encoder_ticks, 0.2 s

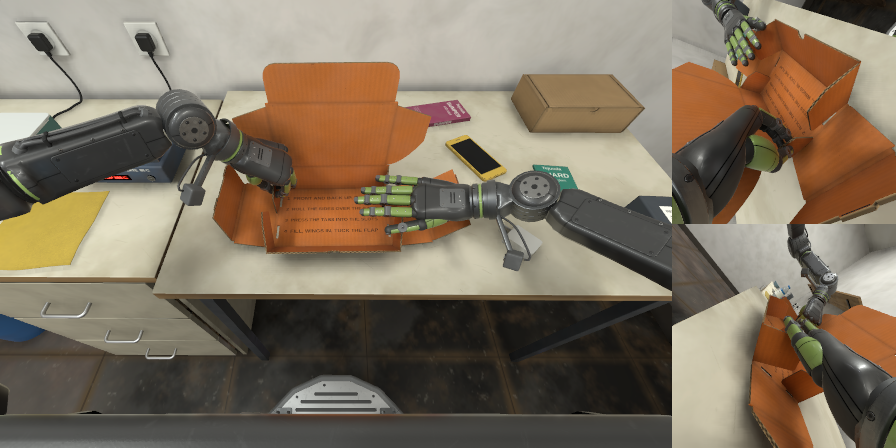R joints 50 61 -69 105 132 -35 -94, 437 -125 36, 31 46 -83, -7 89 46, 29, tips 55 104 74, 26 143 97, 5 153 102, -17 142 101, -40 124 84. L joints 77 47 -84 102 87 -54 -47, 501 125 57, 35 10 -93, 4 99 12, 0, tips 17 -42 122, 24 -55 124, 7 -54 123, -10 -43 56, -22 -42 51. Torso joints 409. Base. Head 0 55. Camera 93 -1 517, 57 0 -82, 0 -100 0
2613,2745,1259,3248,3547,1646,983,29,55,104,74,26,143,97,5,153,102,-17,142,101,-40,124,84,2929,2581,1090,3208,3042,1434,1508,0,17,-42,122,24,-55,124,7,-54,123,-10,-43,56,-22,-42,51,409,0,0,2048,2049,2674

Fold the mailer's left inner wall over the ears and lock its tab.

2633,2702,1248,3177,3559,1595,1022,30,55,104,74,26,143,97,5,153,102,-17,145,97,-41,125,83,2925,2579,1086,3202,3039,1435,1504,0,21,-72,105,21,-42,118,5,-39,114,-10,-43,56,-22,-42,51,408,0,0,2048,2047,2672
